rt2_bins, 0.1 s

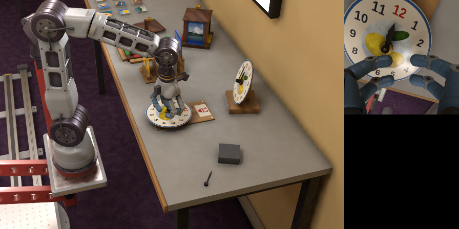R 640 -133 56, 1 0 -100, 38 -93 0, 25, tips 18 -21 131, 18 21 130, -18 20 130, -18 -20 130. Camera 249 -1426 1132, 23 74 -63, 96 -29 1

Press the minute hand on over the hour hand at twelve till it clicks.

0 129 109 128 127 129 130 204 128 128 128 128 128 128 128 128 128 128 128 128
